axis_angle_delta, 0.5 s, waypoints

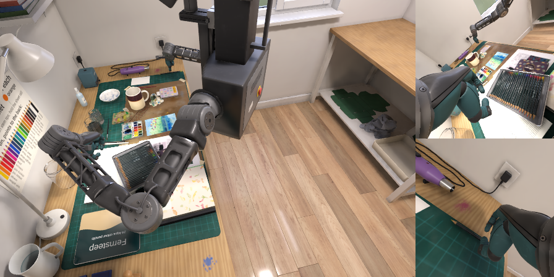R 660 -493 785, -1 1 -100, 61 -79 -1, 6, tips 18 32 106, 18 62 108, 6 43 74, -10 40 66. L 402 403 985, -1 0 -100, -35 94 0, 6, tips 18 -32 107, 18 -63 108, 6 -44 74, -10 -40 66. Base. Camera -246 719 1678, 31 -59 -75, -91 -42 -5

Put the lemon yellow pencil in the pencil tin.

right position: 0.3 -1.0 -3.0; rotation: -0.16 -0.96 -0.22 0.6; gripper: 0.6; thumb: 0.0 0.0 0.0; index: 0.0 0.0 0.0; middle: 0.0 0.0 -0.1; ring: 0.0 0.0 0.0
left position: 0.0 0.0 0.0; gripper: 0.6; thumb: 0.0 0.0 0.0; index: 0.0 0.0 0.0; middle: 0.0 0.0 0.0; ring: 0.0 0.0 0.0
base: 0.0 0.0 0.0
